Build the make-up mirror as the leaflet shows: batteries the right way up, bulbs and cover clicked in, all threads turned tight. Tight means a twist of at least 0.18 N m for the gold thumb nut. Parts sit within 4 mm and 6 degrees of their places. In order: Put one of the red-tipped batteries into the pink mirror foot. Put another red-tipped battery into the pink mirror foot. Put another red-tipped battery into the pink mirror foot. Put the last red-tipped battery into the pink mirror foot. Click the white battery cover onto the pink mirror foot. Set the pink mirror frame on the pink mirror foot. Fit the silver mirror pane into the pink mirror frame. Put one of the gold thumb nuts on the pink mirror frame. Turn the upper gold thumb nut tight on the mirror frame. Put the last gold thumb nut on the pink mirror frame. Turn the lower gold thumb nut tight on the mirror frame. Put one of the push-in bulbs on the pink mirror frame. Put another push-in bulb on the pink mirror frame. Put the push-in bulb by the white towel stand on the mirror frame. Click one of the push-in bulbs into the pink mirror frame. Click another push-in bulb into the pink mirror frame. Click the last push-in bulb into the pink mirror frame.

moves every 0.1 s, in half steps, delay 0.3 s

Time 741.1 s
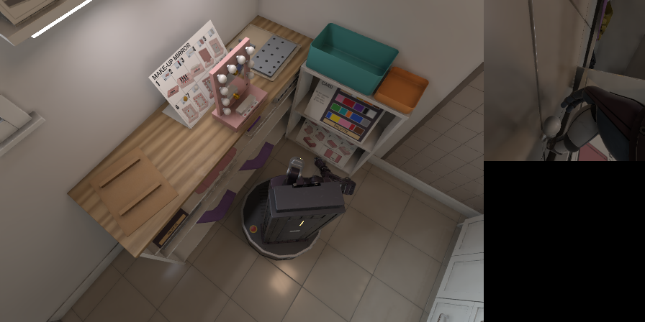C564 R636943462548557567419500559055t513505604i520573605m505573605r492534556l482532551e643863381

R511508511
R512504503
R510500495
R509500491
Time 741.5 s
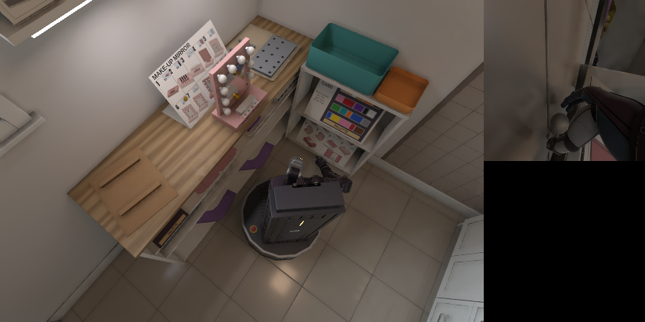C564 R638946466548557567419500559055t513505604i520573605m505573605r492534556l482532551e640865385

R507500489
R507498489
R507498489
R505498488
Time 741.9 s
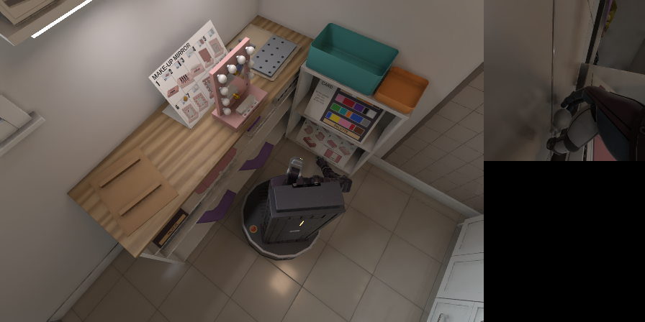C564 R640946464548557566419500559055t513505604i520573605m505573605r492534556l482532551e641865384

R505500486
R507500487
R507500489
R507498491
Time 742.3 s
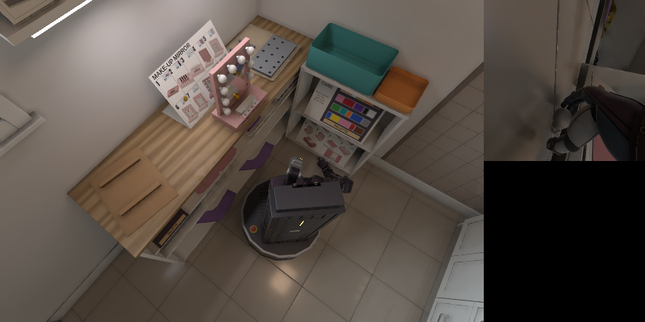C564 R641946461548557566419500559055t513505604i520573605m505573605r492534556l482532551e642864383

R507498491
R505498490
R505500488
R507500491
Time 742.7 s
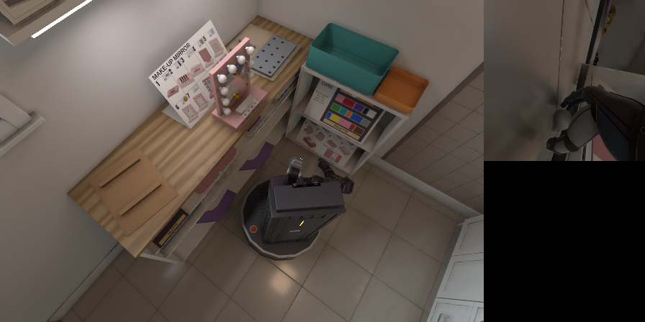C564 R643946459548557566419500559055t513505604i520573605m505573605r492534556l482532551e643863381

R507500491
R504498494
hold
hold
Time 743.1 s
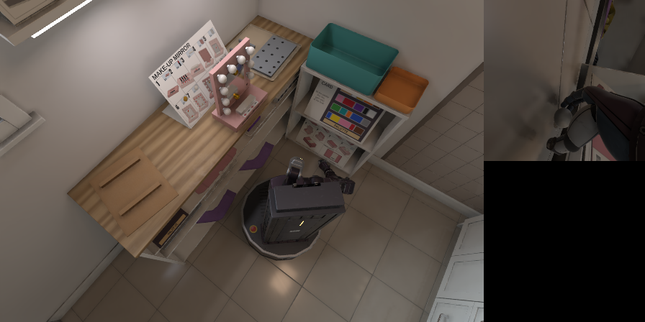C564 R644946457548557566419500559055t513505604i520573605m505573605r492534556l482532551e643863380

hold
hold
hold
hold
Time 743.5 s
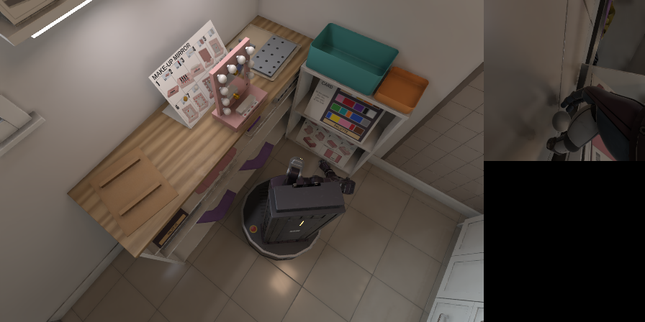C564 R644946457548557566419500559055t513505604i520573605m505573605r492534556l482532551e644862380

Rt500502500i500499500m500499500
R500500504t500506500i500495500m500495500
R500500506500500502500t500502500i500499500m500498500
R500500506t500506500i500498500m500497500r500500499l500501499
R500500506t500501500m500499500r499500500
